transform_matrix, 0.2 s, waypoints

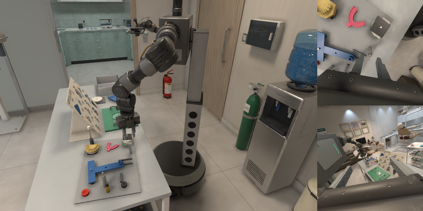R 430 -234 515, -4 100 -7, 100 4 -2, 110. L 194 603 130, 0 0 -100, -77 -64 0, 35. Base. Camera -125 1345 749, 19 -85 -48, -98 -22 0
right matrix: 0.018 0.999 -0.044 0.430 0.075 0.043 0.996 -0.234 0.997 -0.021 -0.074 0.515; gripper: 0.110
left matrix: 0.638 -0.770 0.000 0.194 -0.770 -0.638 0.002 0.603 -0.001 -0.001 -1.000 0.130; gripper: 0.035
base: 0.000 0.000 0.000

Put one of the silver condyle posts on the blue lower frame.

right matrix: 0.020 0.999 -0.027 0.433 0.074 0.025 0.997 -0.242 0.997 -0.022 -0.074 0.515
left matrix: 0.641 -0.767 0.004 0.194 -0.767 -0.641 0.004 0.603 -0.001 -0.005 -1.000 0.126
base: 0.000 0.000 0.001
